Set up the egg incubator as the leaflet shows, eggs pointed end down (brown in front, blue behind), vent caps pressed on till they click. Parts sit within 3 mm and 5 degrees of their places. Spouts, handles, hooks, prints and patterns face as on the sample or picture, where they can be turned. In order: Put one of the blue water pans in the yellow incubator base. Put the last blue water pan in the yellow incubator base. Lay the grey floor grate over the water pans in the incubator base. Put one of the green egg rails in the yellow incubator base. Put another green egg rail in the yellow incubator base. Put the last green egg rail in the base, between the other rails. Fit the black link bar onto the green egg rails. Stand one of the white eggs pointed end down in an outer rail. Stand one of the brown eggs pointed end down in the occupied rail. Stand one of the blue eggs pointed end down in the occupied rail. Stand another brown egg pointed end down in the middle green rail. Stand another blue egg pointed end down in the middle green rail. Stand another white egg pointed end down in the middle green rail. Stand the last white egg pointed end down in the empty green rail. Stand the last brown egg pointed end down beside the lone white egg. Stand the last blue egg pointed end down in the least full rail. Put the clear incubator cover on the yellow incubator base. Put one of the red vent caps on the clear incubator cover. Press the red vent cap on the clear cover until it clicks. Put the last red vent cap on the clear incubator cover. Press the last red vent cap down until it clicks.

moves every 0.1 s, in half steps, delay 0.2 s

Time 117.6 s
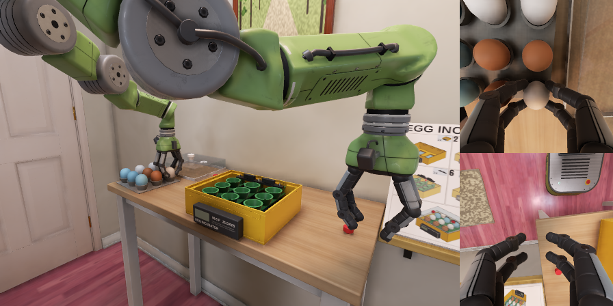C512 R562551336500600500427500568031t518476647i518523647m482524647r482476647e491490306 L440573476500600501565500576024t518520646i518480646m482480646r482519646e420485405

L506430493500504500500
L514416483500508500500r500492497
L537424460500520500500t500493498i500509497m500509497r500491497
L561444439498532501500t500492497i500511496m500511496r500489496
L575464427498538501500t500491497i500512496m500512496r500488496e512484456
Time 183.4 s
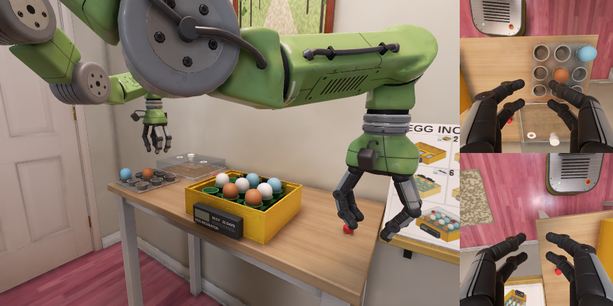C512 R562551336500600500427500568031t518476647i518523647m482524647r482476647e491490306 L431546465500600499423501564038t518527647i518473647m482473647r482527646e415492390

L464564524
L483552512
L496530502
hold
hold
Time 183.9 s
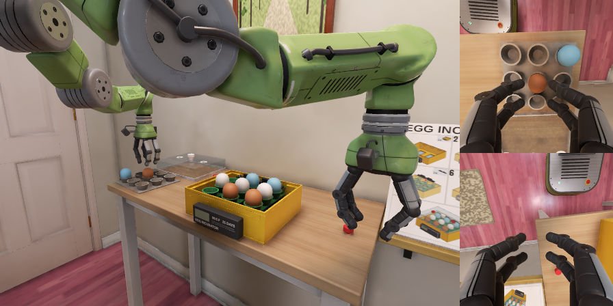C512 R562551336500600500427500568031t518476647i518523647m482524647r482476647e491490306 L419561474500600499424501565038t518527647i518473647m482473647r482527646e412494397

hold
L500514500
L500530500
L499538498
L499536498
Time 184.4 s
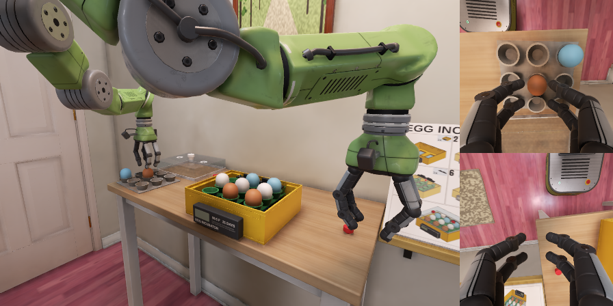C512 R562551336500600500427500568031t518476647i518523647m482524647r482476647e491490306 L419563474500600500424500565038t518527647i518473647m482473647r482527646e412495397

L499530498
L499520498
L499508498
hold
hold
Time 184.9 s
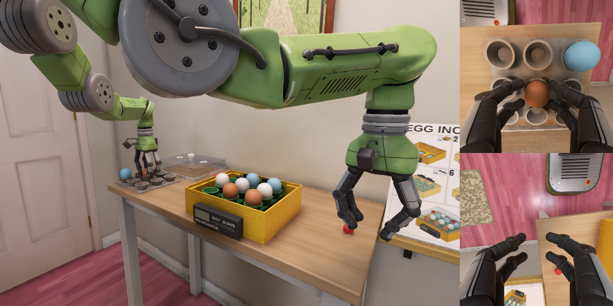C512 R562551336500600500427500568031t518476647i518523647m482524647r482476647e491490306 L419572474500600500424500565038t518527647i518473647m482473647r482527646e413497398

Lt500497500i500503500m500503500r500498500
Lt500495500i500505500m500505500r500492500
Lt500495500i500505500r500495500
Lt500495500i500505500m500505500r500495500
Lt500495500i500505500m500505500r500495500
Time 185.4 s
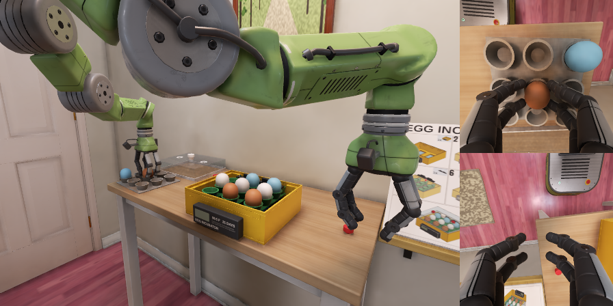C512 R562551336500600500427500568031t518476647i518523647m482524647r482476647e491490306 L419572474500600500424500565031t518523647i518476647m482476647r482523646e413497398

Lt500499500i500502500m500502500r500499500
Lt500497499i500506498m500504499r500496499
Lt500493497i500511496m500509497r500491497
L499496498r500490497
L499478498r500491497
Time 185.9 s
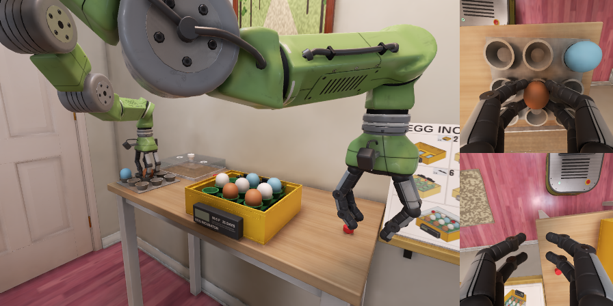C512 R562551336500600500427500568031t518476647i518523647m482524647r482476647e491490306 L419572474500600500424500565025t518520647i518479647m482480646r482520647e413497398

L501456497
L512432486
L525420472t500494498i500510497m500509497r500491497e504482474
L548430449500498500500t500493497i500512496m500510496r500490496
L567448432t500491497i500513495m500512496r500488496
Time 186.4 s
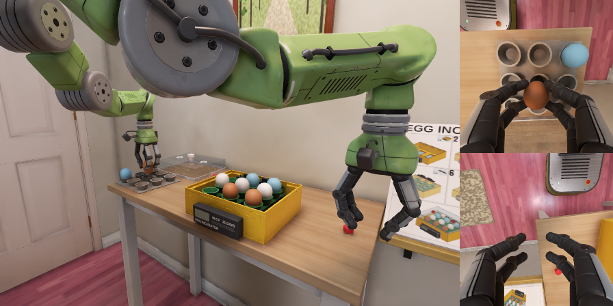C512 R562551336500600500427500568031t518476647i518523647m482524647r482476647e491490306 L420562472500600501424500565023t519519646i518480646m482481646r482519646e413496396

L577464421498498501500i500514495m500512496
L580472418r500488496
L582478417497498499500
L582480417
L580480418
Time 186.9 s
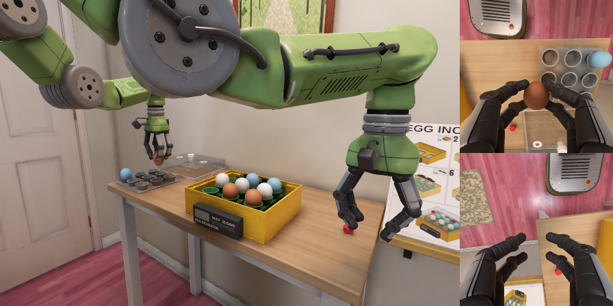C512 R562551336500600500427500568031t518476647i518523647m482524647r482476647e491490306 L438551455499600501423499564022t519519646i518481646m482481646r482519646e414494383

L582480417499498498500
L582478417
L582478417497498499500
L580480418497498499500
L582482417
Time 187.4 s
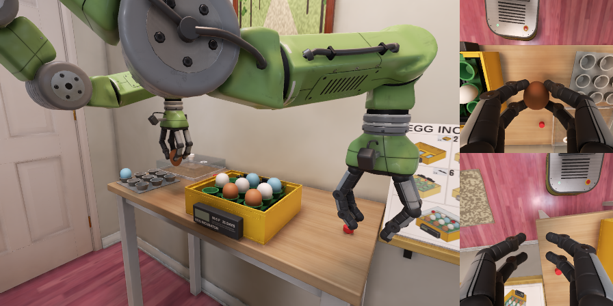C512 R562551336500600500427500568031t518476647i518523647m482524647r482476647e491490306 L459545434499600501422499562022t519519646i518481646m482481646r482519646e413495373

L582488417499498498500
L580496418
L577516420497498499500
L568538430497498499500e523510503
L545556453
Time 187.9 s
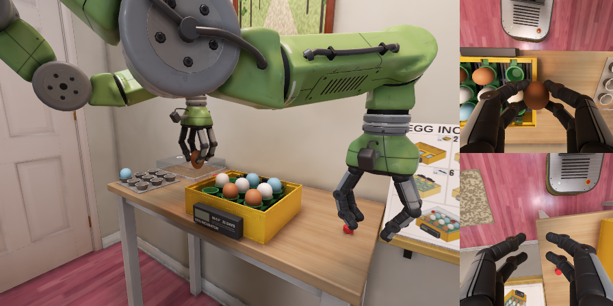C512 R562551336500600500427500568031t518476647i518523647m482524647r482476647e491490306 L480543413499600501421499561022t519519646i518481646m482481646r482519646e416495373

L520564476
L503556492
L499544498
L497530499
L497522499
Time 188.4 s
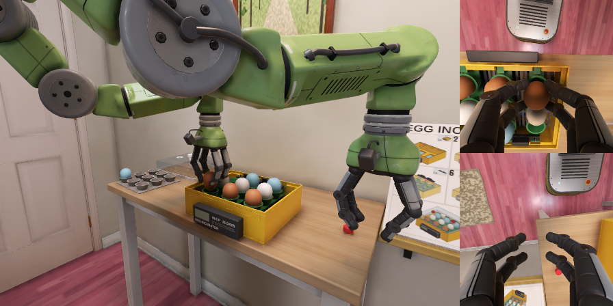C512 R562552336500600500427500568031t518476647i518523647m482524647r482476647e491490306 L489556405499600500420499560022t519519646i518481646m482481646r482519646e419499373

Lt499493498i501511497m501509497r501490497
Lt499495498i501509497m501507497r501492497
Lm501507498
L497500499
Lt500495498i500507498m500505498r500494498
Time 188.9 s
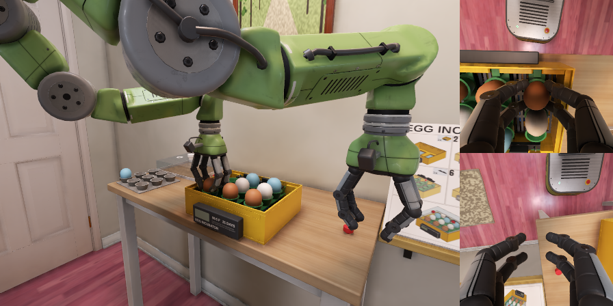C512 R562551336500600500427500568031t518476647i518523647m482524647r482476647e491490306 L489560405500600500420500560023t518519646i518481646m482481646r482519646e419500373

Lt500498500i500502500m500502500r500498500
Lt500501500i500499500m500499500r500501500
Lt500501500i500499500m500499500r500501500
Lt500502500i500498500m500498500r500502500
Lt500503500i500498500m500498500r500502500
Lt500505500i500495500m500495500r500505500
Lt500505500i500495500m500495500r500505500
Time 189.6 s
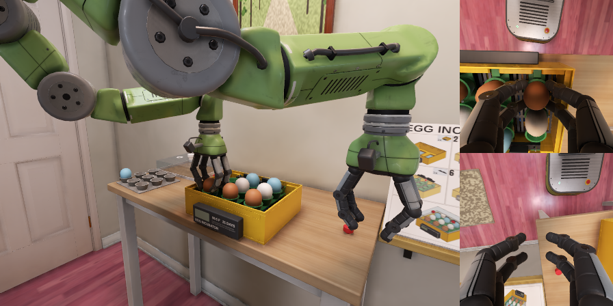C512 R562551336500600500427500568031t518476647i518523647m482524647r482476647e491490306 L489560405500600500420500560027t518521646i518478647m482479646r482521646e419500373

hold
hold
L498496501i500499500m500498500r500502500
L498480501
L497458499
L496432502
